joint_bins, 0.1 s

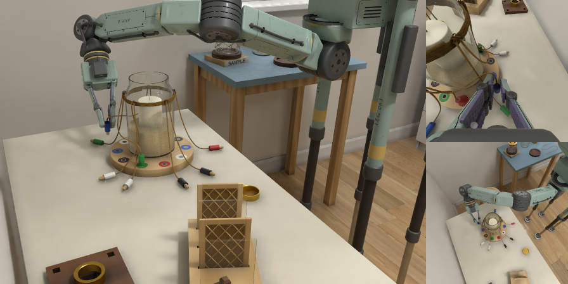R joints -14 114 114 72 88 108 45, 820 -34 87, 3 67 -74, 100 -4 0, 12. Torso joints 583. Base. Camera 965 988 522, -35 -83 -44, -92 38 2

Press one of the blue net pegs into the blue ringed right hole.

127 128 133 134 132 129 126 14 128 128 128 128
